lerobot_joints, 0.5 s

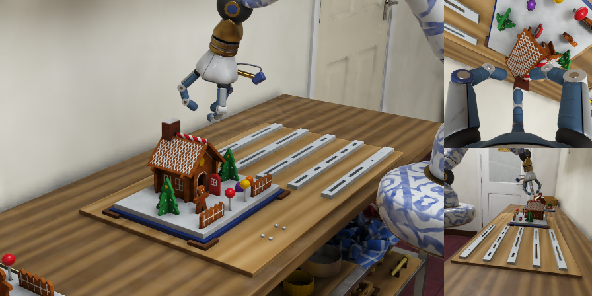R joints -6 27 -9 93 -3 45 -64, 608 -32 990, 27 -12 -96, 42 91 1, 40, tips 0 -28 133, 25 14 133, -24 14 132. Torso joints 514. Camera 314 1274 1397, 18 -92 -34, -98 -20 1
{"j1.pos": -6.2, "j2.pos": 26.7, "j3.pos": -8.7, "j4.pos": 93.3, "j5.pos": -3.4, "j6.pos": 44.8, "j7.pos": -63.9, "grip.pos": 28, "thumb_x.pos": 0.0, "thumb_y.pos": -28.1, "thumb_z.pos": 132.8, "index_x.pos": 24.6, "index_y.pos": 13.8, "index_z.pos": 132.7, "middle_x.pos": -24.0, "middle_y.pos": 13.7, "middle_z.pos": 132.5, "t1.pos": 513.5}

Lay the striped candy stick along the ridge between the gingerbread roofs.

{"j1.pos": 5.5, "j2.pos": 21.9, "j3.pos": -8.2, "j4.pos": 100.2, "j5.pos": -0.3, "j6.pos": 41.8, "j7.pos": -77.3, "grip.pos": 28, "thumb_x.pos": 0.0, "thumb_y.pos": -28.3, "thumb_z.pos": 132.9, "index_x.pos": 24.0, "index_y.pos": 13.6, "index_z.pos": 133.1, "middle_x.pos": -24.1, "middle_y.pos": 14.1, "middle_z.pos": 132.3, "t1.pos": 513.5}
